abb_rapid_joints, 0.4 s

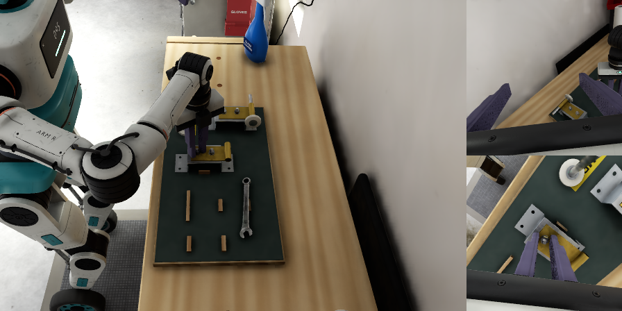R joints 90 34 -88 100 -90 92 -54, 460 -131 956, 0 0 -100, 87 50 0, 20. L joints 56 48 -11 134 -109 82 17, 476 154 1256, 76 -55 -34, -62 -77 -15, 128. Torso joints 379. Base. Camera 466 -831 1747, 8 65 -76, 100 -6 5
T_ROB_R: MoveAbsJ [89.8,33.9,-87.7,99.8,-89.8,91.9,-54.1], vmax, fine, tool0;
T_ROB_R: g_MoveTo 20.3;
T_ROB_L: MoveAbsJ [56.0,47.8,-10.6,134.2,-109.4,82.4,17.2], vmax, fine, tool0;
T_ROB_L: g_MoveTo 128.0;
Set_torso [379.0];
Set_base [0.0,0.0,0.0];

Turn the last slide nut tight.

T_ROB_R: MoveAbsJ [89.8,33.5,-87.7,99.6,-89.9,92.3,-107.6], vmax, fine, tool0;
Set_base [0.1,0.0,0.0];
